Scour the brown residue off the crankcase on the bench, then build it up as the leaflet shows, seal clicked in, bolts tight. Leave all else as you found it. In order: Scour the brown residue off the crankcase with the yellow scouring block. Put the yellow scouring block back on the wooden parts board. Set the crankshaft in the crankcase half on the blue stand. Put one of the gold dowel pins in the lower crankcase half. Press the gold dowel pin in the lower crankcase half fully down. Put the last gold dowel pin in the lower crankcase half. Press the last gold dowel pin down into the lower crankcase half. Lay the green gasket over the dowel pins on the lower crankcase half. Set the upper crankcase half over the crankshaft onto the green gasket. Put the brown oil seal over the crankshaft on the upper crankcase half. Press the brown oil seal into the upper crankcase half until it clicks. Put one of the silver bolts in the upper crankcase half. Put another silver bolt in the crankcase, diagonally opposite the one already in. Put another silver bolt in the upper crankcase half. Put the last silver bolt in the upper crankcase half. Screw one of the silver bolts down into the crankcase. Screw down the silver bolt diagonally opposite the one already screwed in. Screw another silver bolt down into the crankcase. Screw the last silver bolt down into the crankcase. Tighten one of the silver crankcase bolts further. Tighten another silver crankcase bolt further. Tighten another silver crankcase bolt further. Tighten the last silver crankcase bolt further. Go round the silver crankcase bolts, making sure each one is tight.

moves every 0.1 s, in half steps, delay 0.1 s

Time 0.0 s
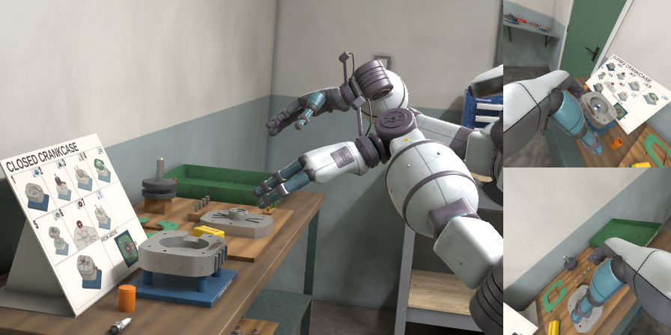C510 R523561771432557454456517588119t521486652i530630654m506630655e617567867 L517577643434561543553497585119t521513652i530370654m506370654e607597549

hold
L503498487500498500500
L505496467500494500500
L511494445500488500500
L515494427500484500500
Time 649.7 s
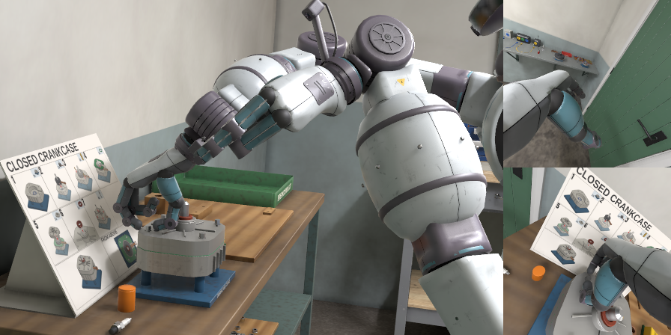C510 R454599631501600502401501514008t524538633i526579635m509554592e538516720 L490537503421560513514496599068t521502653i521382655m509446593e584596475

R498500501496476500500
Rt500504500i500495500
Rt500504500i501495500
R500500500500502500500i501495500
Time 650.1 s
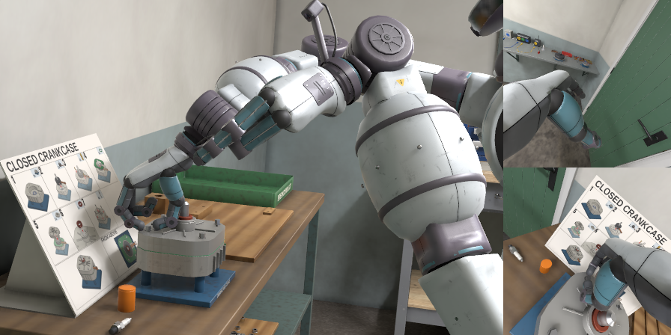C510 R454599631501600500400501496003t524540633i527573636m509554592e541518727 L490537503422561513514496599068t521502653i521382655m509446593e584596475

R500500500500510500500t500503500i501495500
R500502500500544500500t500504500i500500499e484490463
R503502501500582500500t500499500i500498499
R503502498503606501500t501504498i501494497m500500499e463496409
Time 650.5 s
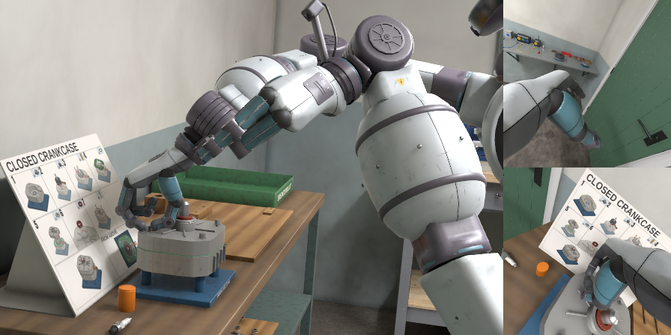C510 R454600631501600499401501515000t524543634i527571636m509554592e540517724 L490537503422561513514496599068t521502653i521382655m509446593e584596475

R503502496503616501500t502509495i502489495m500500496e458504388
R503502496503618498500t502515492i503485491
R503500496503620498500i503485492m500500496e465524380
R502502495503620498500t503515493i503485491m500500496
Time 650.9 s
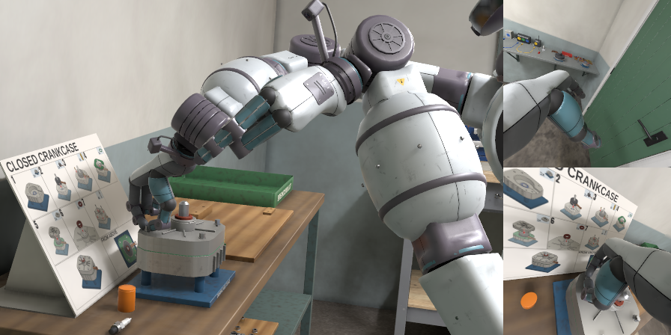C510 R455600631500600498442502581000t523543633i528570636m509554589e532519706 L490537503422561513513496599068t521502653i521382655m509446593e584595474

R499500494504620500500m500500496
R499502494503620498500m500500496e481556392
R499504494503616496500t503513494i503487492e489518389
R497502495503582496500t501505498i501494497m500500501e496494415
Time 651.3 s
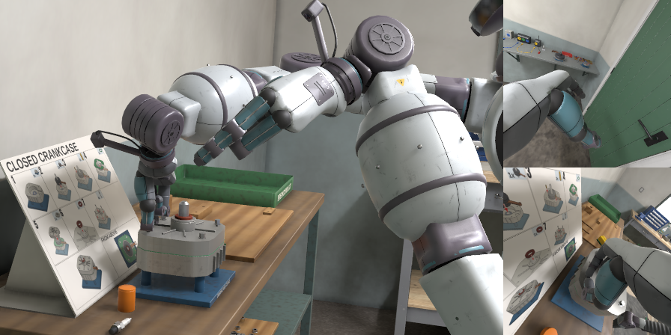C510 R455599630500600499521501598000t523544633i527570636m509554584e528528685 L490537503422561513513496599068t521502653i521382655m509446593e584595474

R496502497502538499500t500499500i500500501
R497502499500510500500i499500500
R498502501500504500500t500498500i500501500m500500501
Ri500501499
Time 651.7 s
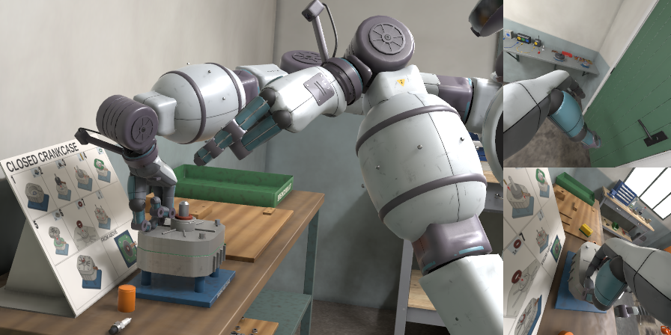C510 R455599630500600500547500588000t522543633i527571637m509554585e527527675 L490537503422561513514496599068t521502653i521382655m509446593e584596474

R499502498500500500500t501497500i500503499
R500500500500470500500t501493500i499507499m500500502e501496522
R499500503500430500500t501493500i499507499m500500504e503502558
R500498504500406500500t501497500m500500505e505496579
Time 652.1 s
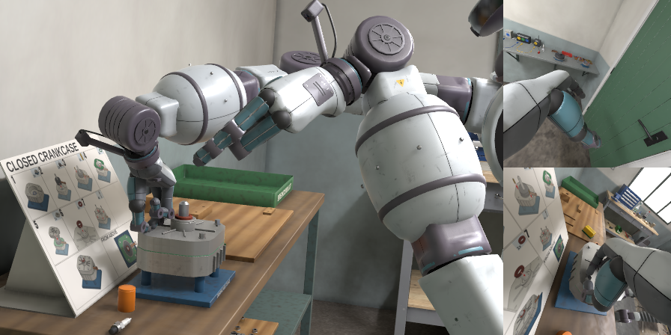C510 R455600629501600500535500594007t523538633i526576636m509554587e527527676 L490537503422561513514496599068t521502653i521382655m509446593e584596474

R500500504498400501500t501501500m500500505e511458581
R500498504498400501500
R502498503498400501500
R501502502498400501500
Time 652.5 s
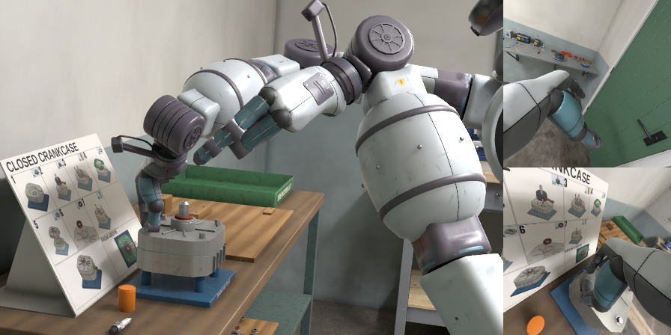C510 R455600630501600501467500594009t524537633i526579635m509554592e529521691 L490537503422561513514496599068t521502653i521382655m509446593e584596475

R497498504498400501500
R497500504497400499500e531488602
R497500502497400499500e536492601
R497500502496400500500e537498596
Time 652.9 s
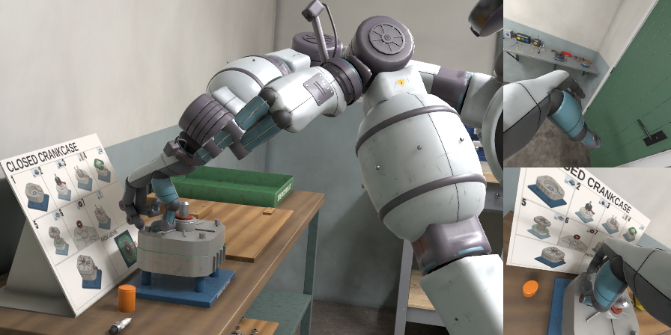C510 R454600631501600501414500550009t524537633i526579635m509554592e534517710 L490537503422561513514496599068t521502653i521382655m509446593e584596475

R497496499496402500500t500501500i500499500
R498500501496432500500t500504500i501496500
R498502501496470500500t500505500i501495500
Ri501495500
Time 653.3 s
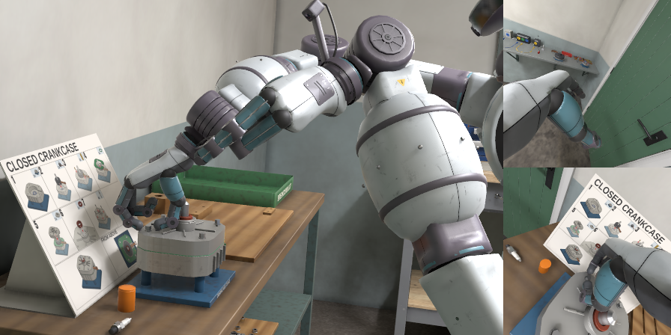C510 R454599631500600501400500496006t524539633i527577635m509554592e540518726 L490537503422561513514496599068t521502653i521382655m509446593e584596475

R499502498t500503500i500495500
Ri500495500
R501502502500506500500t500497500i500495500e499492494
R501502502500538500500t500499500i500499500e488486470
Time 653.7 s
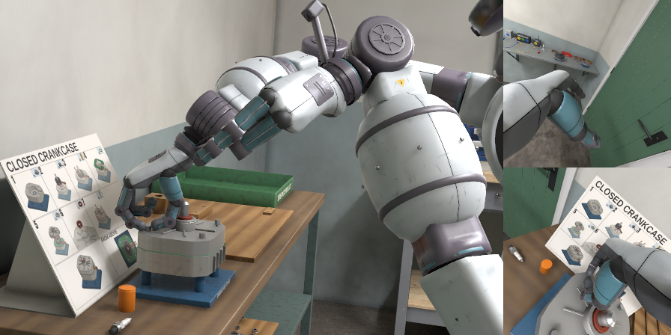C510 R454599630500600500400500496000t524542633i527571636m509554592e541518727 L490537503422561513514496599068t521502653i521382655m509446593e584596475

R502502499500576500500t500506497i501494496m500500498
R505504497502604499500t501512495i502489493m500499496e464500415
R503498496502614499500t502514494i503487493
R503498496504618500500i503487492m500500496e461512384
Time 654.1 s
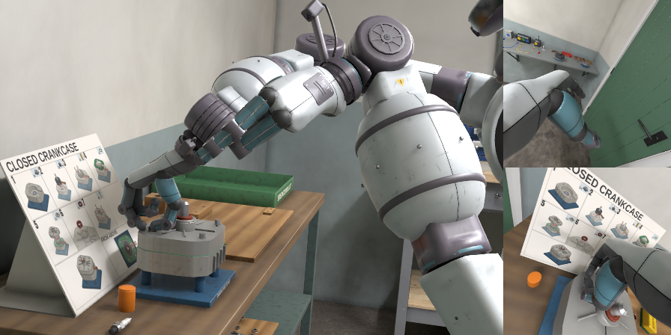C510 R454600631501600499412501548000t524543632i527570635m509554590e536517717 L490537503422561513513496599068t521502653i521382655m509446593e584596474

R502498495504620500500t503515493i503486492m500500496e464522378
R499498494504620500500t503515493m500500496
R499498494503620498500i501486492m500500496
R497498495503620498500t505515493i500486491m500500496e481556392
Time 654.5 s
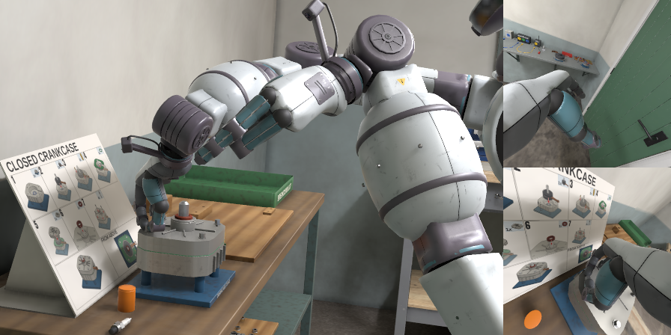C510 R455600630500600499476501597000t522543633i531569636m509553585e530522696 L490537503422561513513496599068t521502653i521382655m509446593e584595474

R497500495503618498500e489520389
R496498497503590498500i496487492m500501497e496488411
R496496500502546499500
hold
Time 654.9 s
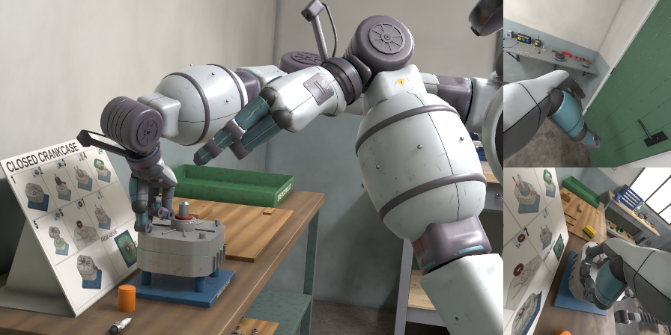C510 R455600629500600500544500590000t521545632i537565634m509554581e527527676 L490537503422561513513496599068t521502653i521382655m509446593e584595474

R500498504500502500500t507515493i494488492m500501498
hold
hold
R502500499t508517491
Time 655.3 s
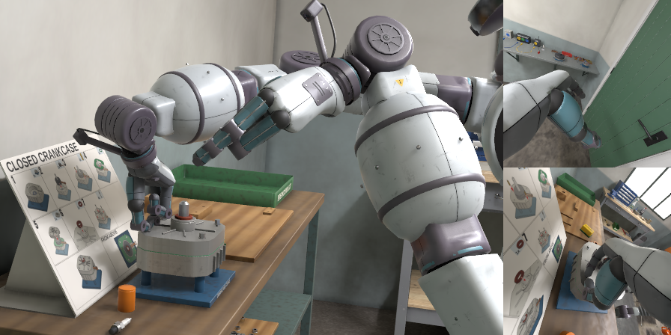C510 R454600630500600500546500589000t522544634i528568636m509555579e527527674 L490537503422561513514496599068t521502653i521382655m509446593e584596475

Ri503486491
hold
hold
R500500500
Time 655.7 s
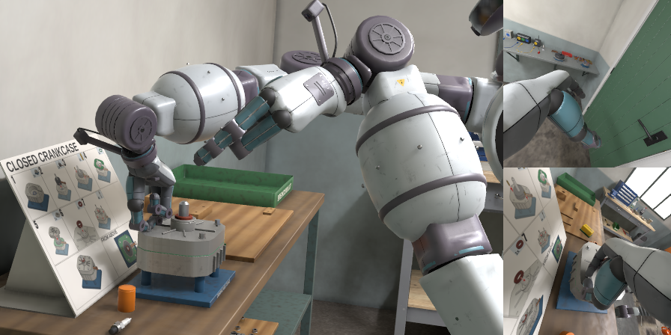C510 R454600630500600500546500589000t524543634i527568636m509555579e527527675 L490537503422561513514496599068t521502653i521382655m509446593e584596475

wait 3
R502500499t504516492i502487493
R503502496500502500500t502508497i501494497
Rt500499500i501500500
R504502495502502499500i500501500
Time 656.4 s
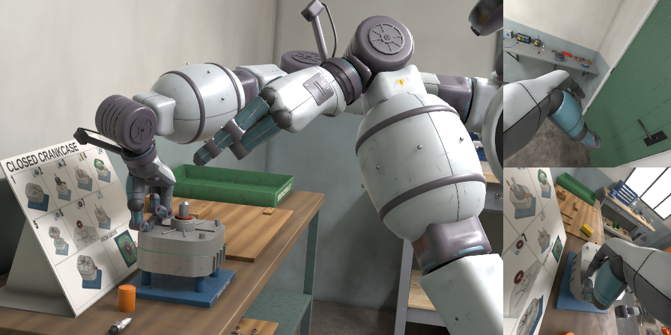C510 R454600630500600500546500589000t524543634i527568636m509555579e527527675 L490537503422561513514496599068t521502653i521382655m509446593e584596475

R503500496502502499500t500499500
R503500496500496500500t500499500i499501500
R502500499500462500500t500498500i500501500e501498531
R501500502500424500500t500494500i499506499m500500502e503500563
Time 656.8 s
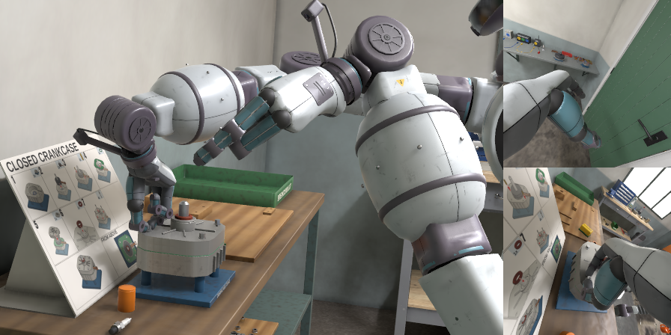C510 R455600630500600500546500589001t525542634i527571637m509555579e527527674 L490537503422561513514496599068t521502653i521382655m509446593e584596475

R501500502500404500500t500493500i499509499m500499507e506508586
R499500503498400501500t500496500i499507499m500500507
R499500503498400501500t500500499m500500507
R497496504498398501500m500500507
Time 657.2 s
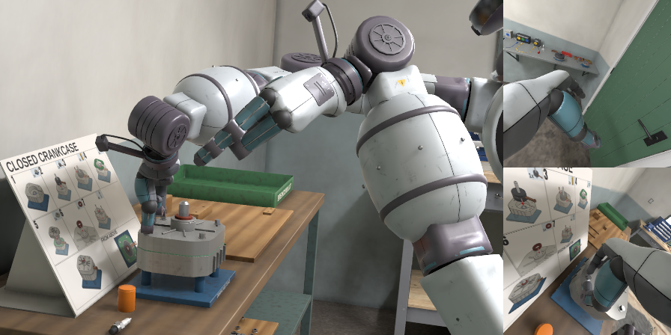C510 R455600630501600500489500599010t524536634i526578636m509554584e528527689 L490537503422561513514496599068t521502653i521382655m509446593e584596475

R499498503498398501500m500500506e524468597
R499500503498398501500m500500505
R498500501498400501500e534484602
R497500502496400500500e536492597
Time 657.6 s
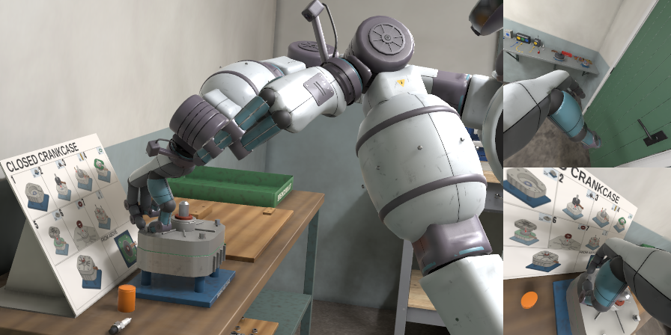C510 R454600630501600501427500569009t524537633i526579636m509555592e532521707 L490537503421561513514496599068t521502653i521382655m509446593e584596475

R497500502496400500500
R497498502496404500500t500501501i501498500e536508585
R501504502497438502500t500504501i501495500
Rt500504500i501495500
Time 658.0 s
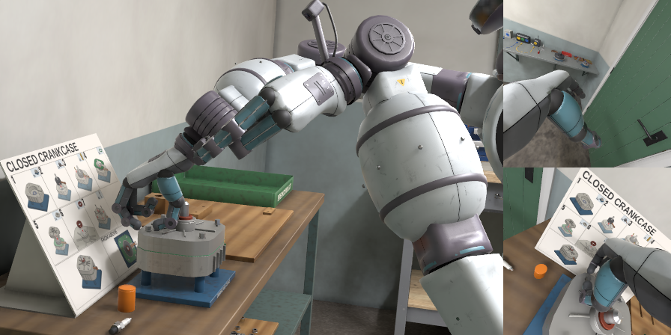C510 R454600630501600501400501507009t524537633i526579636m509555593e539521725 L490537503422561513514496599068t521502653i521382655m509446593e584596475

Rt500504500i500495500
R499500498499502498500t499503500i500495500
Ri500495500
R500500500500510500500t500503500i501495500
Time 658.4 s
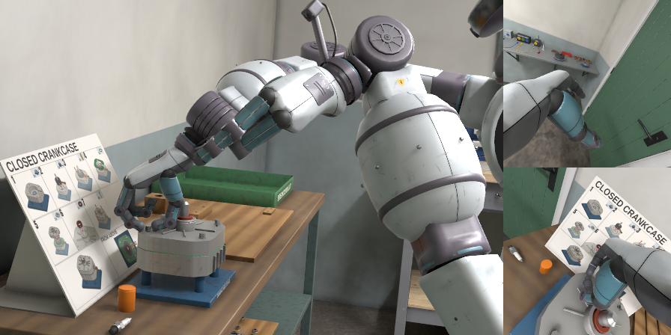C510 R454600630500600500400500496002t524542634i527573636m509555593e540522728 L490537503422561513514496599068t521502653i521382655m509446593e583596474

R501502502500544500500t500500499i500499499e486492467
R503502501500580500500t501505497i501495497m500500498
R503500498502606499500t501510494i502489493m500499496e463494409
R505506497502616499500t502514493i503487493
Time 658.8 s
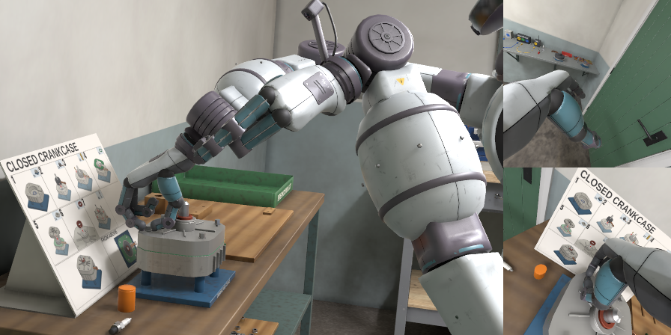C510 R454599631500600499403501524000t524543633i527570635m509555593e538520722 L490536503421561513514497599068t521502653i521382655m509446593e584595475

R503504496503618498500m500500496e459516381
R502504495503618498500t502514494i502486492m500500496
R499506494505620497500m500500496e471524374
R499506494505620497500m500500496
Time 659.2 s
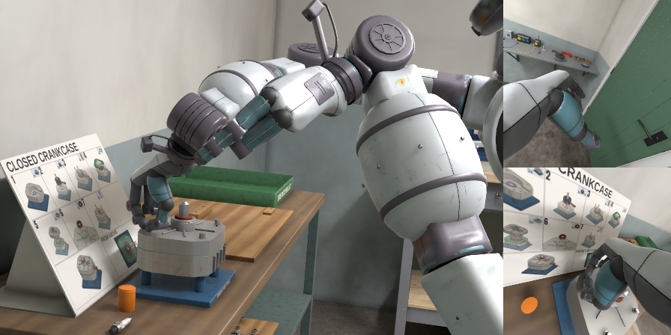C510 R455599631500600498451502587000t524544632i530569635m509554587e531524701 L490537503422561513513496599068t521502653i521382655m509446593e584595475

R499506494503620498500i499487492m500500496e482532386
R500506496503616498500t503511495e492504390
R498506497503582498500t501505498i499495497m500500501e496488415
R498504497502538499500t500500501i501500500m500500503
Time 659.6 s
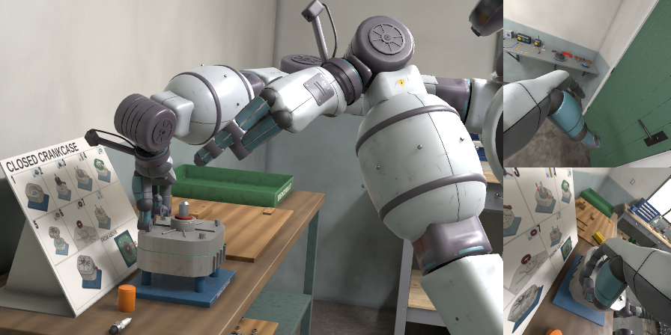C510 R455599630500600499531501595000t523544632i531568635m509554582e527528680 L490537503422561513513496599068t521502653i521382655m509446593e584596474

R499506498499510498500t500499500i501500500
R500506500499502498500t500498500i501501500m500500501
Rt500498500
R499502498t500497500i500503500
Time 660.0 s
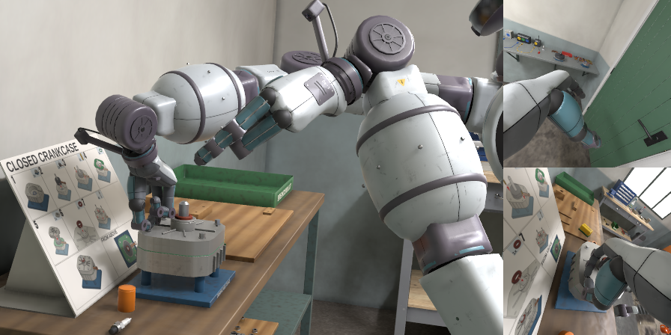C510 R455599630501600500547500588000t523544632i531569635m509554585e527527674 L490537503422561513514496599068t521502653i521382655m509446593e584596475

R498502501500470500500t501493501i500509501m500500502e501498522
R499502503500432500500i497511501m500500504e503504558
R500500504498406501500t501496501i495510501m500500506e505508587
R500498504498400501500t501500500i497503500m500500505
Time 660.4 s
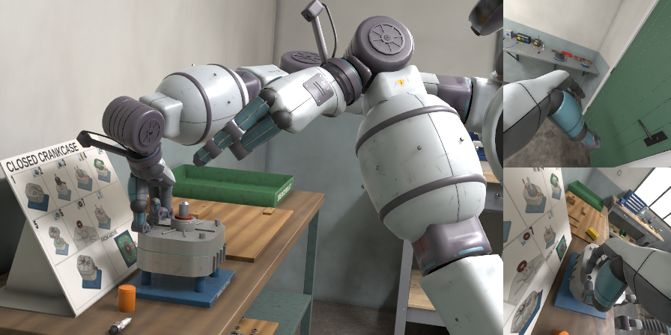C510 R455600629501600500527500596008t523538633i531577636m509554587e527527679 L490537503422561513514496599068t521502653i521382655m509446593e584596475

R497498504498400501500i497499500
R499500503498400501500t500501500m500500502
R498500501498400501500
R499500503498398501500e529474601
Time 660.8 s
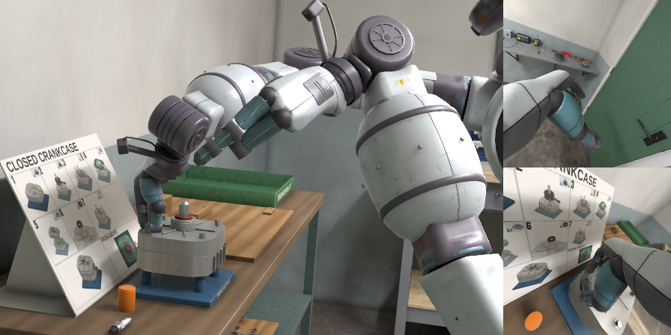C510 R454600630501600500459500591009t524537633i526580636m509554592e530524697 L490537503422561513514496599068t521502653i521382655m509446593e584596475

R497500504498398501500
R497498504496400500500e537490603
R498502501496400500500e537500596
R497500499496402500500i500499500
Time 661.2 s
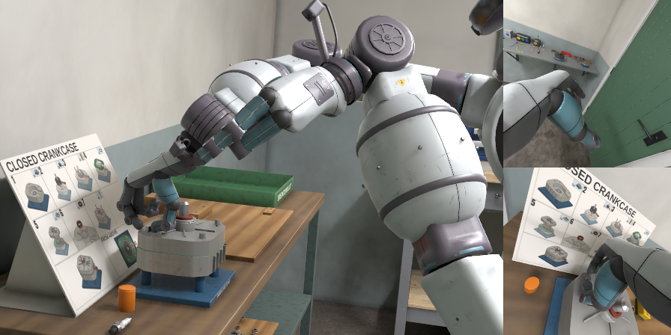C510 R454600630501600501409500542009t524538633i526579636m509554593e535521716 L490537503422561513514496599068t521502653i521382655m509446593e584596475

R497498499496432500500t500503500i501495500
R499502503496470500500t500504500
Rt500504500i501495500
R499500498t500503500i500495500
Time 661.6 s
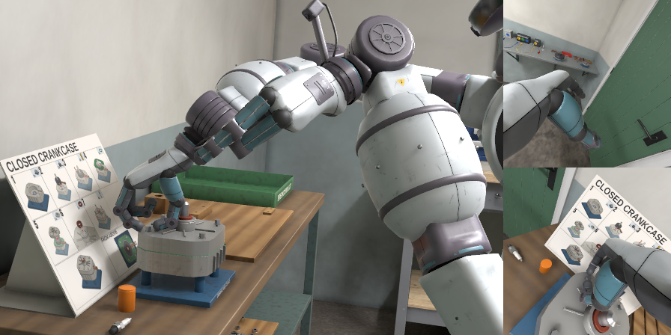C510 R454600630501600501400501497006t524539633i526577636m509554593e540522727 L490537503422561513514496599068t521502653i521382655m509446593e584596475

R499500498500502500500t500503500i500495500
R500500500500506500500t500503500i500495500e499490494
R501502502500536500500t500499500i500499500e487492473
R503502501500576500500t501503498i501495497m500500499e474488441
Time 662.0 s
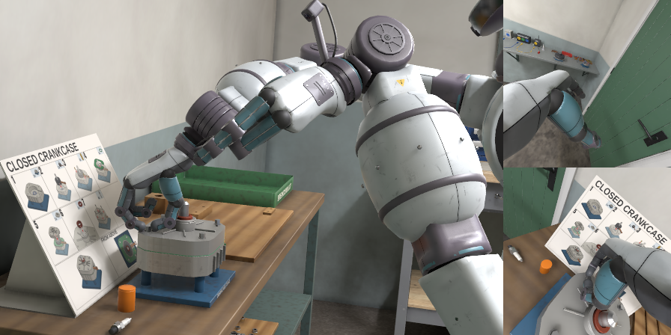C510 R454600630500600500400500497000t524543634i527571636m509554593e540522727 L490537503422561513514496599068t521502653i521382655m509446593e584596475

R503506498502604499500t501509495i502491494m500500496
R503502496502614499500t501512494i502488494e459504393
R504504495503618498500m500500496
R503504496503620498500t502513494i502488494m500500496e463528381
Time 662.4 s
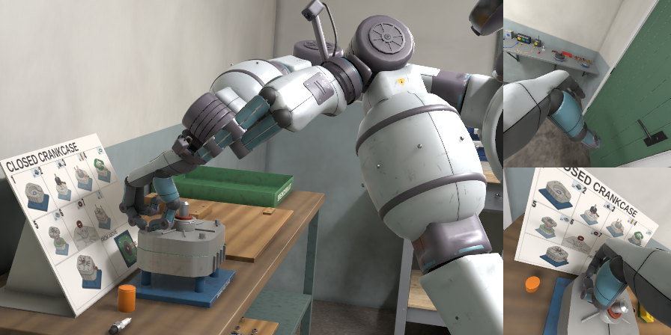C510 R454600631500600498417501556000t524544632i527569635m509554589e534521713 L490537503422561513513496599068t521502653i521382655m509446593e584595475

R502504495503620498500t502514494i502487493m500500496e468526376
R501504493503620498500i503487493m500500496e477524380
R499504494503618498500t502514493m500500496e481532384
R499506494503618498500e489510385
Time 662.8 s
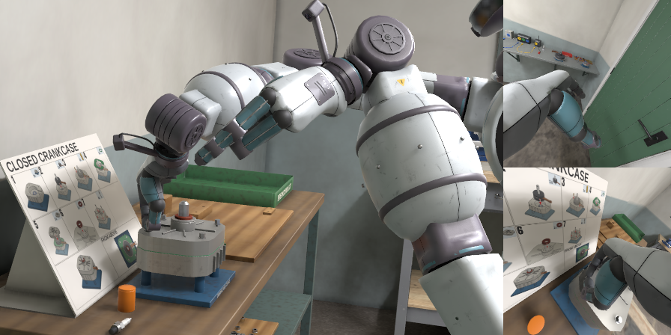C510 R455599630500600499486501599000t524544633i527569635m509554585e528526691 L490537503422561513513496599068t521502653i521382655m509446593e584595474

R497506495503590498500i500486491m500500496e494494407
R498502497502546499500t503514494i498485492m500501497
hold
R500504500499502498500
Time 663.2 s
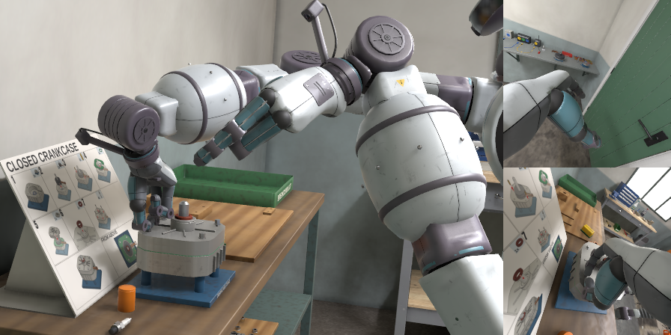C510 R455599629500600500545500589000t523545632i531569636m509554580e527527675 L490537503422561513513496599068t521502653i521382655m509446593e584596475

hold
R499504498
R499500498500500500500
Rt505514493i500485490m500501499
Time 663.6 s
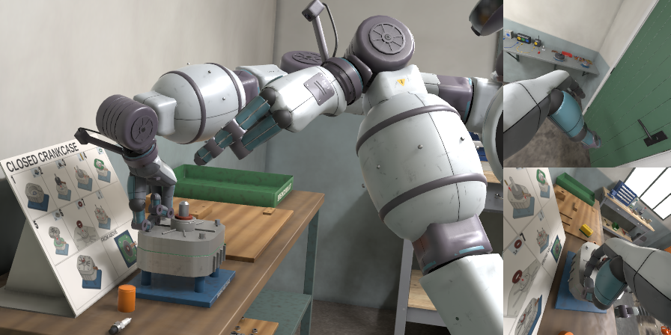C510 R455599630500600500546500589000t523545633i531568636m509555580e527527675 L490537503422561513514496599068t521502653i521382655m509446593e584596475

hold
hold
hold
hold
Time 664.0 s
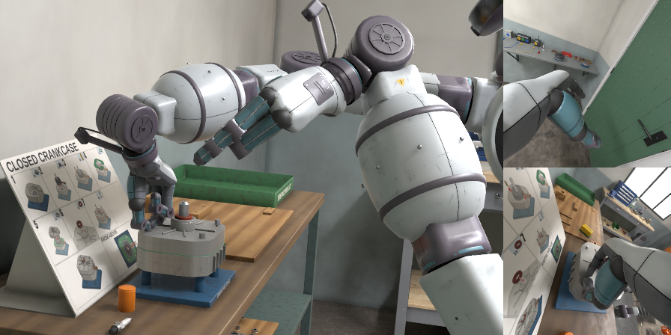C510 R455599630500600500546500589000t524545633i527569636m509556579e527527675 L490537503422561513514496599068t521502653i521382655m509446593e584596475

R500500500
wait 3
R499504498t503512495i503488493
R499506498t501505498i501495497
R499506498500502500500t500499500i499500500
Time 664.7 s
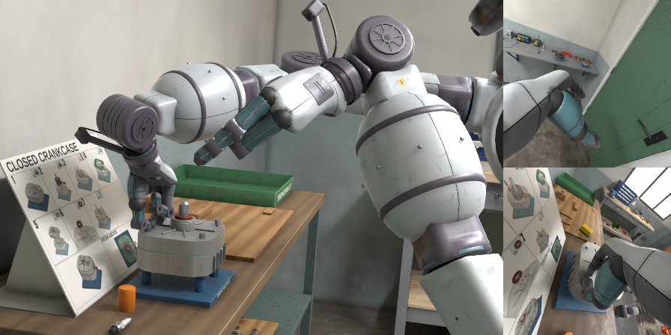C510 R455599630500600500546500589000t525545633i528569636m509556579e527527675 L490537503422561513514496599068t521502653i521382655m509446593e584596475

Ri499501500e499498494
Rt500498500i499501500
R500504500500496500500i500501500
R501504502500462500500t500497500i499503500e499506530
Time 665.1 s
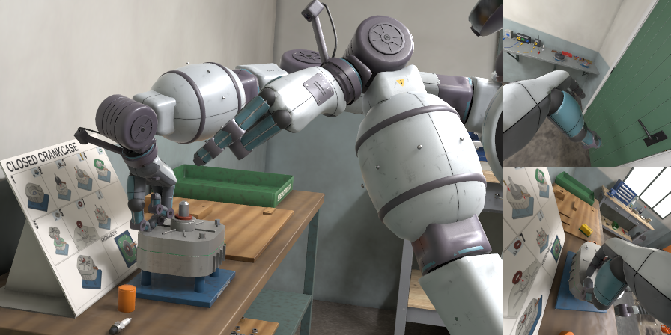C510 R455599630500600500547500588000t524543633i527570636m509556579e527526674 L490537503422561513514496599068t521502653i521382655m509446593e584596475

R499504503500426500500t500494500i499508500m500499503e503506563
R499504503500404500500t500493500i499511500m500500507e505512584
R498500505500400500500t500496500i499507499m500500507
R500500504498398501500t500499500i500502499m500500507
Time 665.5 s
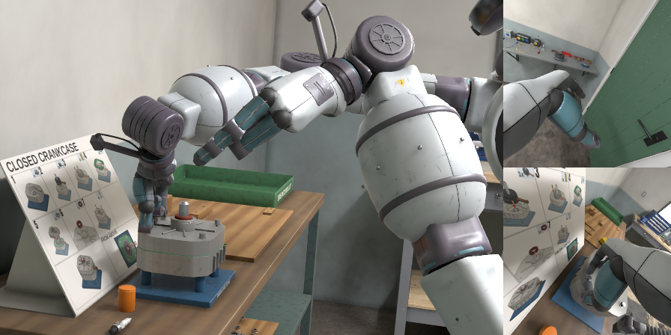C510 R455600630501600500498500600010t524537633i526579636m509555583e527527684 L490537503422561513514496599068t521502653i521382655m509446593e584596475

R499498503498398501500t500501500i500499500m500499506
R499498503498400501500m500499506
R499500503498400501500e528474596
R497500502498400501500
